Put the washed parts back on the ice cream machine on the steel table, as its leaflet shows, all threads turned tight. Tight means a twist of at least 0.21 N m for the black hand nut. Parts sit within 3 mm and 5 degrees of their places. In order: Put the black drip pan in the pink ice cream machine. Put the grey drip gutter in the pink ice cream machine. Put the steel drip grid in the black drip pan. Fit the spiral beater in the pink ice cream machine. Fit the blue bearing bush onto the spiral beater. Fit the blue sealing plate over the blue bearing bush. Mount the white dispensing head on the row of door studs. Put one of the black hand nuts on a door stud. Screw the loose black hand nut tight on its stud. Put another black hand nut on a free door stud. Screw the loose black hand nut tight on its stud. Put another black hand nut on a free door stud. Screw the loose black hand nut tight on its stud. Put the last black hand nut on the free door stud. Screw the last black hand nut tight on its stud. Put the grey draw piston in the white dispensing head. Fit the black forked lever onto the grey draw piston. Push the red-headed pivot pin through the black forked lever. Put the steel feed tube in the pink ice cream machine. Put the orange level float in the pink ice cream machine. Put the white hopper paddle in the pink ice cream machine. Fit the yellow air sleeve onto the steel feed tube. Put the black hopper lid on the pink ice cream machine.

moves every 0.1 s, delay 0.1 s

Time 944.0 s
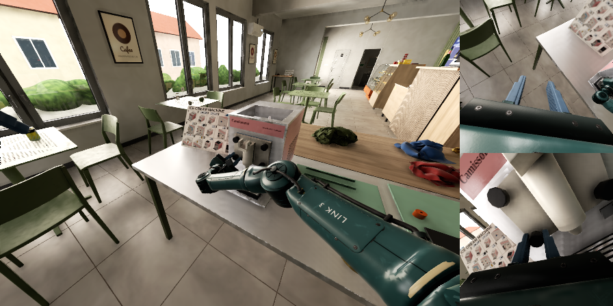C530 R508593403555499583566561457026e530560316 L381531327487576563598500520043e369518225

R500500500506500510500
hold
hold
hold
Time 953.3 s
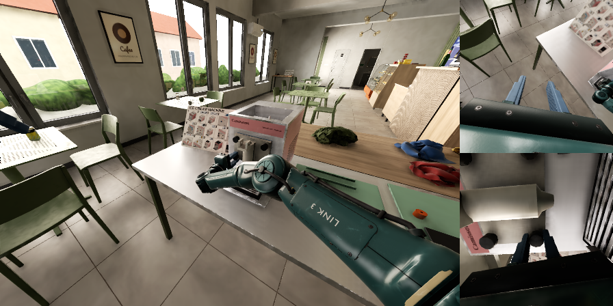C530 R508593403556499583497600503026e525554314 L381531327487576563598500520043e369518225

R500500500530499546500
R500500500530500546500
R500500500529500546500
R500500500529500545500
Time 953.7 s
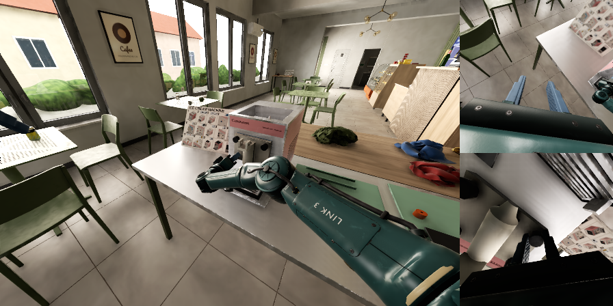C530 R508593403556499583437565543026e527556315 L381531327487576563598500520043e369518225

R500500500529500545500
R500500500530500545500
R500500500530500546500
R500500500530500546500e500499500
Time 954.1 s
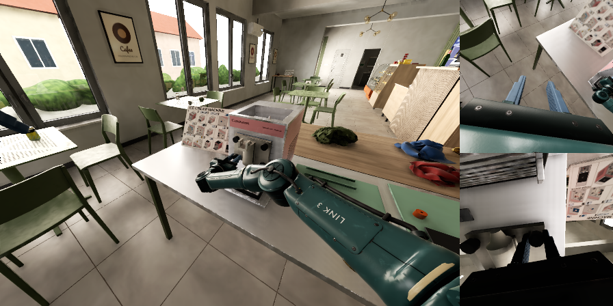C530 R509593403556500583419478555026e529558315 L381531327487576563598500520043e369518225

R500500500530500545500
R500500500530500546500e499499501
R500500500530500546500
R500500500528500541500e498500500
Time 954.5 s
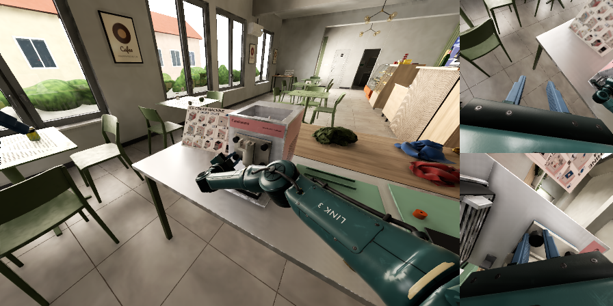C530 R509593403556500583452419533026e529558316 L381531327487576563598500520043e369518225

R500500500518500526500
hold
hold
hold
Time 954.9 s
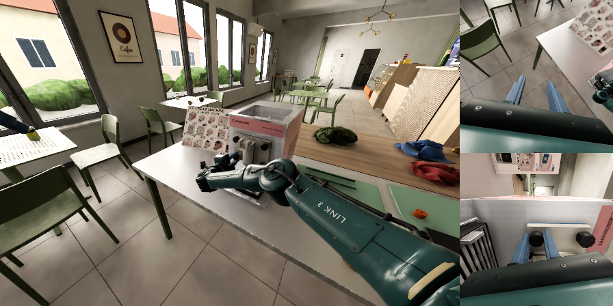C530 R509593403556501583480403514026e529558315 L381530327487576563598500520043e369518225

R500500500507499509500
R499500500513499519500
R499500500515500522500
R500500500515500523500e497497500
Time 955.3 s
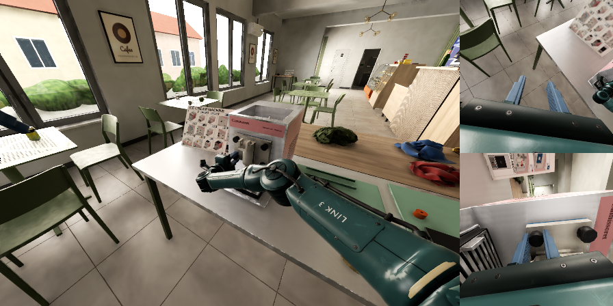C530 R509593403555500583503400499026e530558316 L381530327487576563598500520043e369518225

R500500500515500523500
R499500500515500522500
R499500500515500522500
R500500500515500522500e498499500
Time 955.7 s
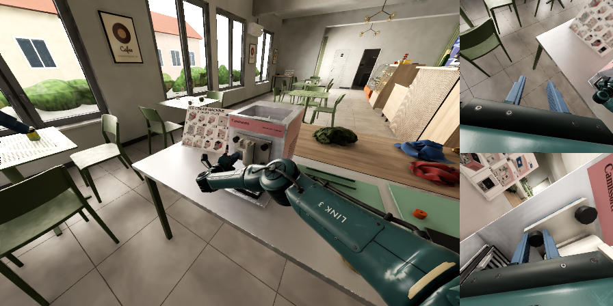C530 R509593403555501583532407480026e529558316 L381531327487576563598500520043e369518225

R500500500496500494500e499498500
hold
hold
hold
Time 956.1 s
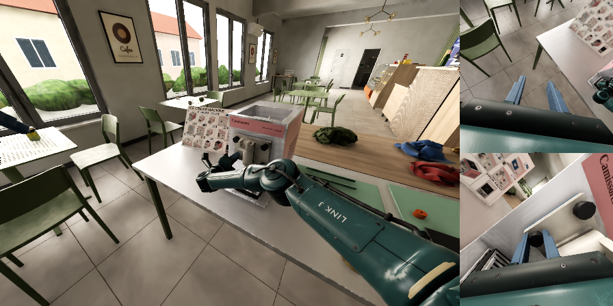C530 R509593403555501583531407480026e529558316 L381531327487576563598500520043e369518225

hold
R500500500506500509500
R500500500513500519500e499499500
R500500500515500523500
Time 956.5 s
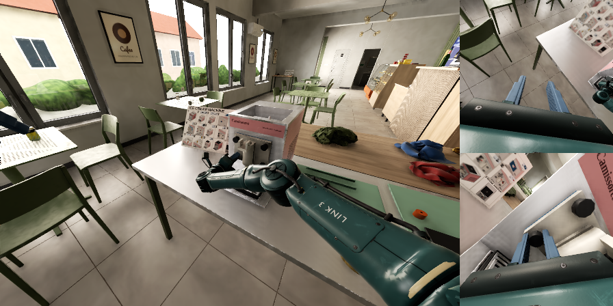C530 R509593403555500583543414472026e529557316 L381531327487576563598500520043e369518225

R500500500515500524500
R500500500516501524500
R500500500515501522500e497499498
R500500500509500515500
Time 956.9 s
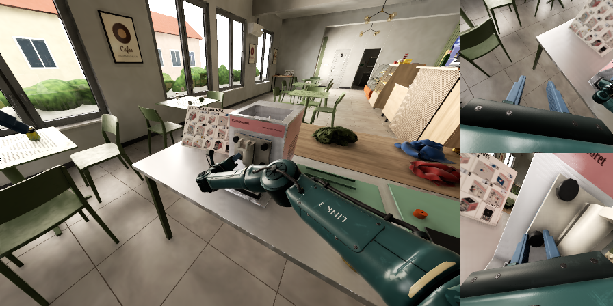C530 R509593403556500583567441455027e529558315 L381530327487576563598500520043e369518225

hold
R500500500
R500500500501500501500
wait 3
R500500500501500500510
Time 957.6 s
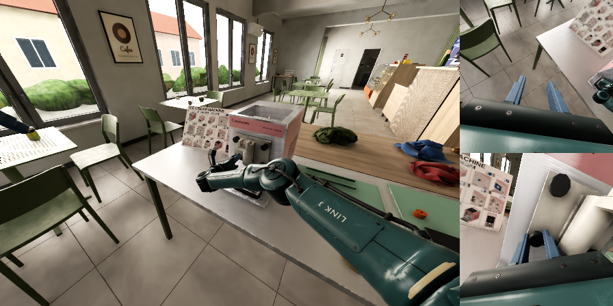C530 R509593403555501583570446454027e529557316 L381531327487576563598500520043e369518225

R500500500501500500509
hold
hold
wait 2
R494500490
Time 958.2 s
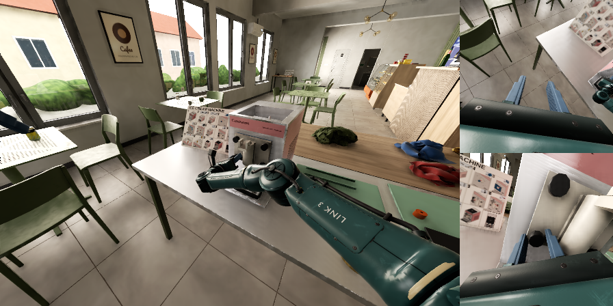C530 R509593403555500583570446453036e529558315 L381531327487576563598500520043e369518225

R487500481499500500500
R485500477
R486499477499499501503
R486493474496496504500e509477505
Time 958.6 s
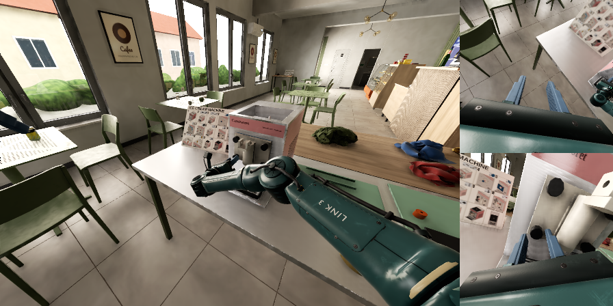C530 R503593395555501584571446454036e529555316 L381531327487576563598500520043e369518225

R486486471493492507504e515462508
R488479467490488509500e527454508
R489474465487485512505
R488470463486483514500
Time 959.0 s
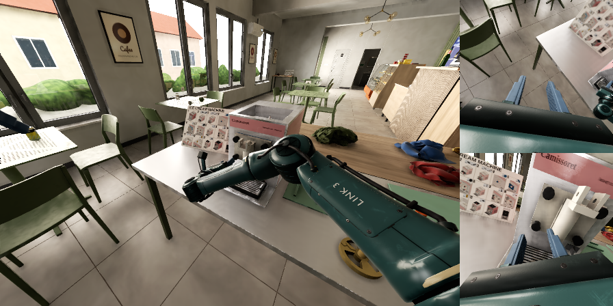C530 R497586382541517590582450472047e540537319 L381531327487576563598500520043e369518225

R486468459485481515500
R489475468488485512500
R495487486
R499498498498498501500
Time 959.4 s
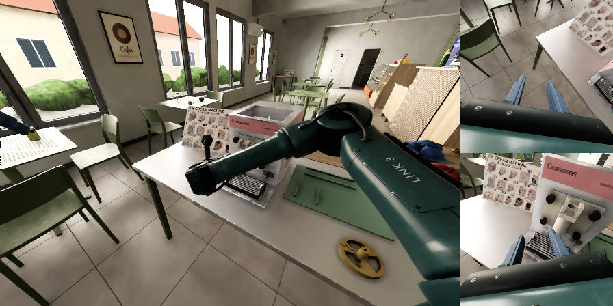C530 R492575367514539591593465501048e554527319 L381531327487576563598500520043e369518225

hold
hold
B500501497
B499504491
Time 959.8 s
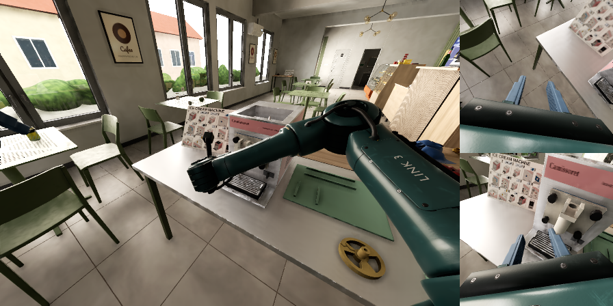C530 R492575367513540591593465502048e555526319 L381531327487576563598500520043e369518225

B499507481
B499511472
B498514463
B498518455
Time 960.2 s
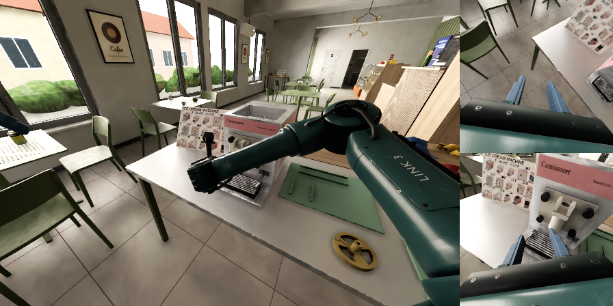C530 R492575367513540591593465502048e556526317 L381531327487576563598500520043e369518227

B498521447
B498523440
B497525434
B497527430
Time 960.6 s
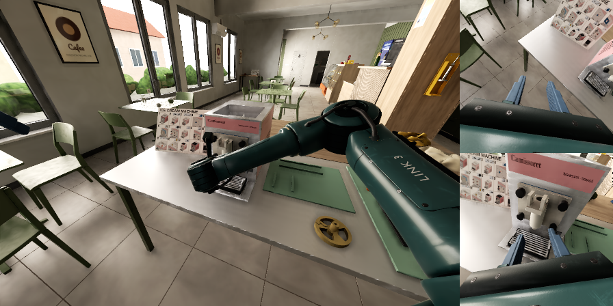C530 R492575367513540591593465502048e556526317 L381531327487576563598500520043e368518228

B497529425
B498530423
B498531420
B498531419
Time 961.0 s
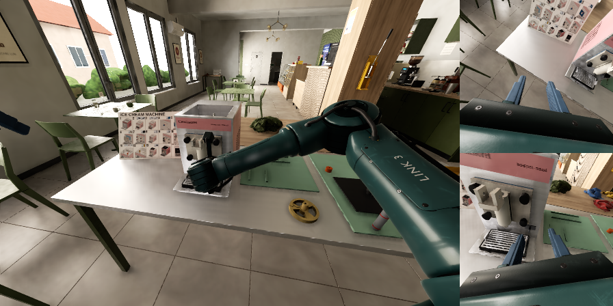C530 R492575367513540591593465502048e556526316 L381531327487576563598500520043e368518229

B497531420
B497531422
B497530424
B498528427
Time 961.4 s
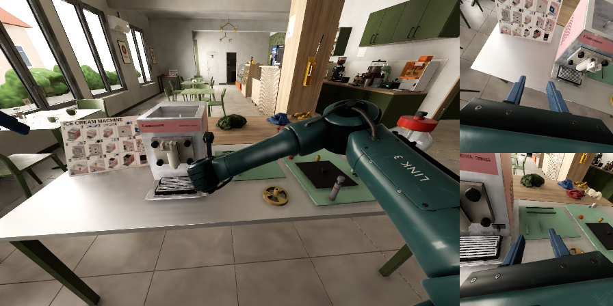C530 R492575367513540591593465502048e556526317 L381531327487576563598500520043e368518228

B498526432
B498524438
B498521445
B498518452
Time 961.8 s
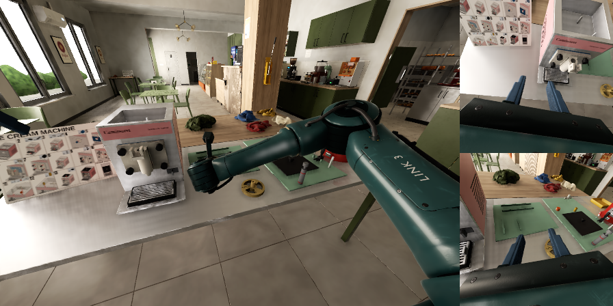C530 R492575367513540591593465502048e556526317 L381531327487577563598500520043e369518227

B498515460
B498512469
B499509478
B499505487
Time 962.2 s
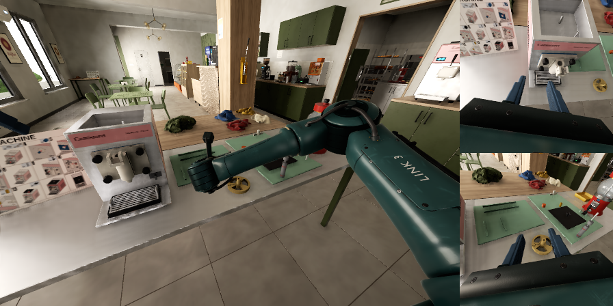C530 R492575367513540591593465502048e555526318 L381531327487576563598500520043e369518226

hold
hold
hold
hold
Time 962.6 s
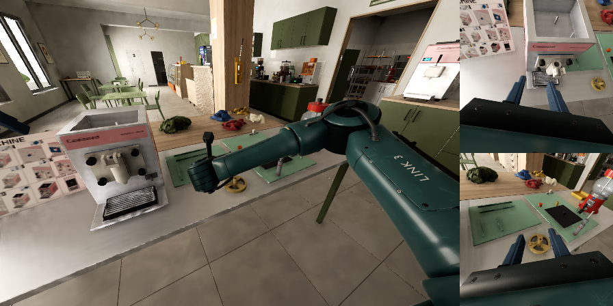C530 R492575367513540591593465502048e555526319 L381531327487576563598500520043e369518225

R522501509498497502500
R545501518495494505500
R556501522494492506500
R553501521494492506500e568500479
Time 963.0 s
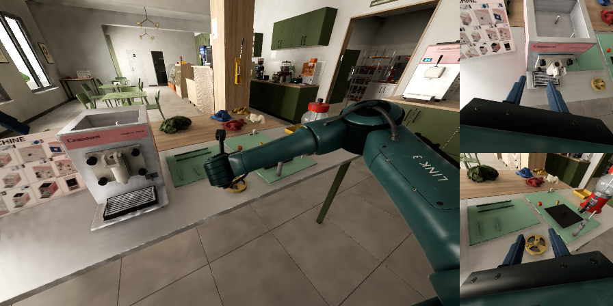C530 R505575372506544589595469509048e576526315 L381531327487576563598500520043e369518225

R552501521494493506500e562502474
R552500521494493506500e557505470
R552500521494492505500e551508468
R553500521494492505500e543508468
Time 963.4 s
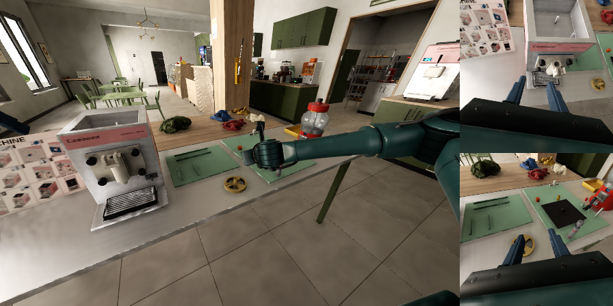C530 R531575383489553584595480524048e601528303 L381531327487576563598500520043e369518225

R552500521494493506500e535507470
R552501521494493506500e527505474
R550501520495493505500e518501480
R546500518496493505500e512502486
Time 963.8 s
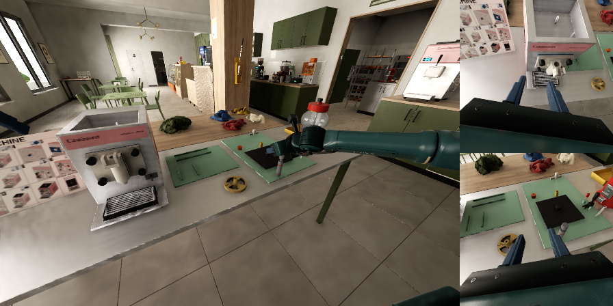C530 R551576391477558578593490535048e613530292 L381531327487576563598500520043e369518225

R541501518496494505500e508511493
R537506518496494504500
R527514516497495503500
R513519515498497502500
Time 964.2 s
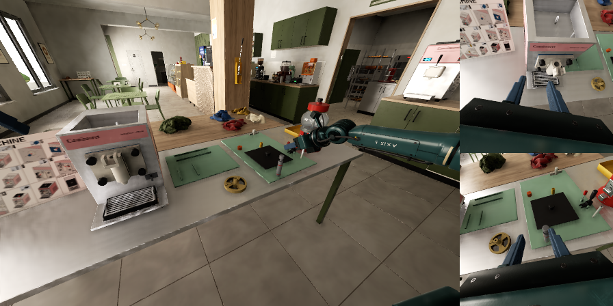C530 R569577398466560572590499543048e615535290 L381531327487576563598500520043e369518225

R502525513
R497528511
R496521507
hold
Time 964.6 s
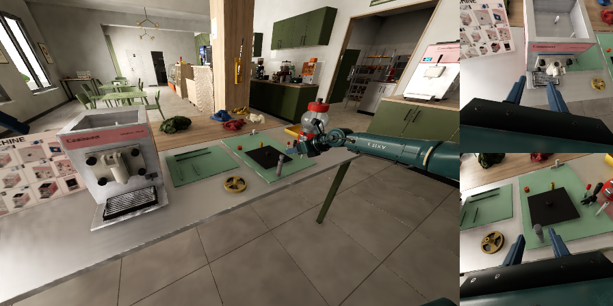C530 R570589404464561571589500545048e611539295 L381531327487576563598500520043e369518225

hold
hold
hold
hold
hold
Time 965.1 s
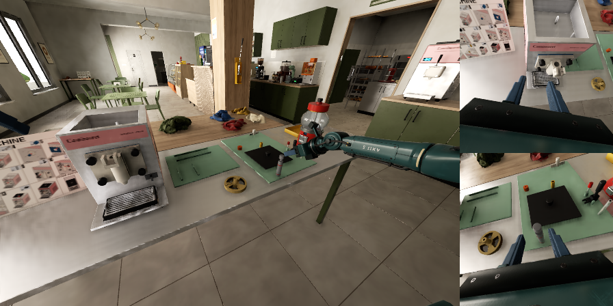C530 R570589404465561571589500545048e611539296 L381531327487576563598500520043e369518225

hold
R497508506
R494515512
R492518515
R493516514
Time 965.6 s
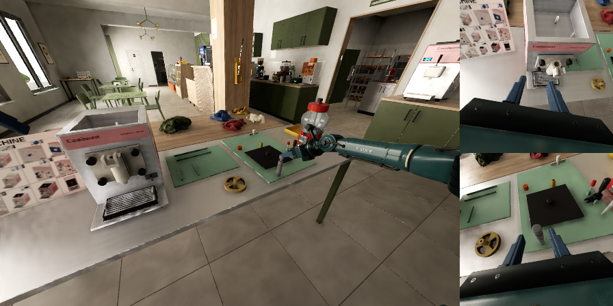C530 R568594408465561571589500545048e607542300 L381531327487576563598500520043e369518225

R495512510
R497509507
R497507507
R496508507
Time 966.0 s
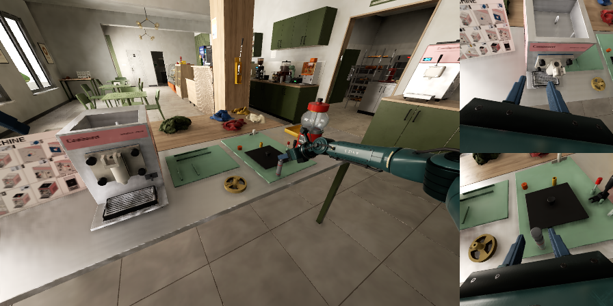C530 R566599412465561571589500545048e603545303 L381531327487576563598500520043e369518225

R497508506
R497507505
R499504504
hold
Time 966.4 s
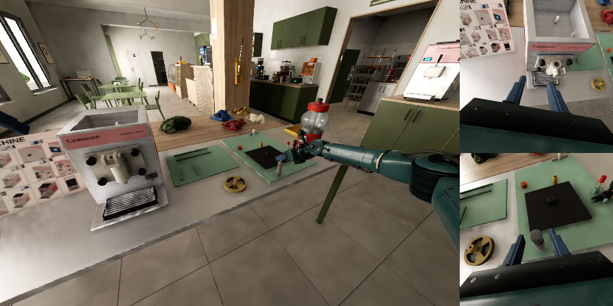C530 R565602415465561571589500545048e600548305 L381531327487576563598500520043e369518225

R500500500
R500499500500500500460
R500500500500500500460
R500500500500500500460
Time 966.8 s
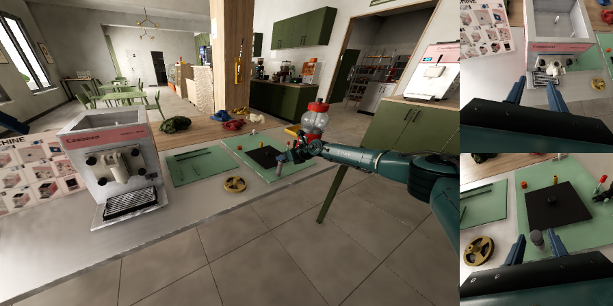C530 R565602415465561571589500545031e600548305 L381531327487576563598500520043e369518225

R500500500500500500465
hold
hold
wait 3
R500488500
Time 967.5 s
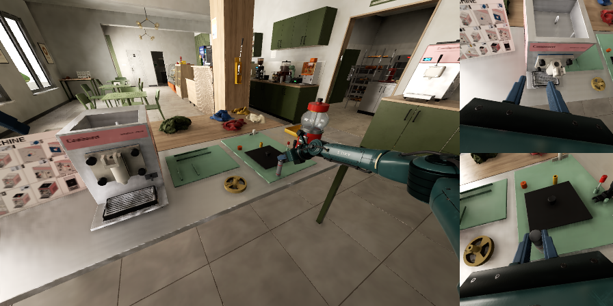C530 R565602415465561571589500545022e600548305 L381531327487576563598500520043e369518225

R499476500
R497470499
R491471497
R475468493e499474499
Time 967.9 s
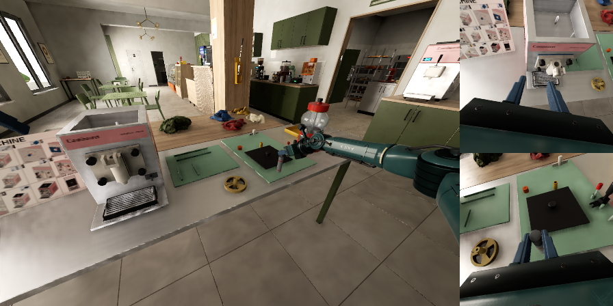C530 R563590414465561571589500545022e602541304 L381531327487576563598500520043e369518225

R459466489e493465501
R451464487e489465502
R450465486
R451467486500500500500e486478504
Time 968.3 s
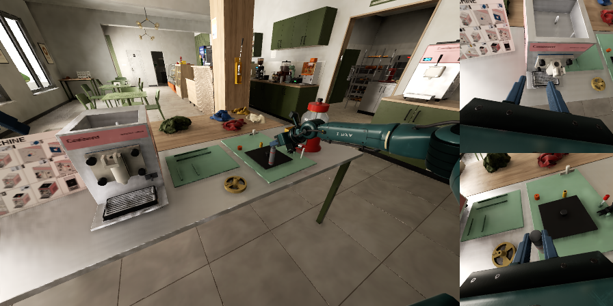C530 R543575409465561571589500545022e597527305 L381531327487576563598500520043e369518225

R451466486
R451466487
R451465487
R450465486
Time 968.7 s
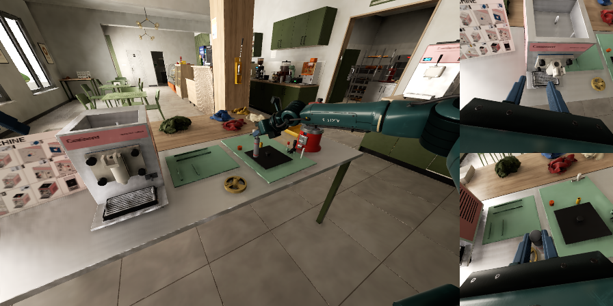C530 R524562403465561571589500545022e589518307 L381531327487576563598500520043e369518225

R450465486
R451466486e468478503
R452466487e466478501
R451465487
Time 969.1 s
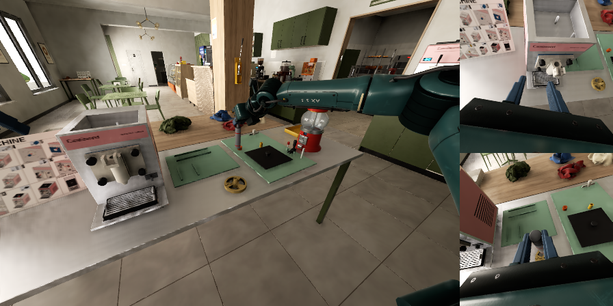C530 R502547397465561571589500545022e575508309 L381531327487576563598500520043e369518225

R450465487
R451465487
R454468487
R472481492
